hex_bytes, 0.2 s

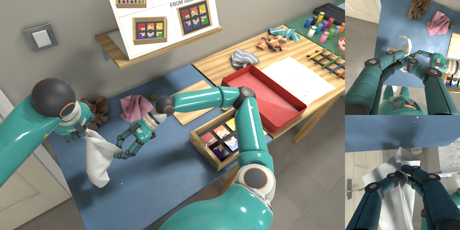R -165 721 402, -69 53 -49, 57 -1 -82, 0, tips 0 -6 147, 12 6 148, -12 7 148. L -233 528 366, -14 93 35, 73 -15 67, 0, tips 0 5 145, 12 -3 146, -12 -5 147. Base. Camera 862, 3 78 63, 100 -3 0

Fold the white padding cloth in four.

800800800800800800FFF80086A7A38007A77C88007A57C8800800800800800800FF5800800800800800800800800800800800800
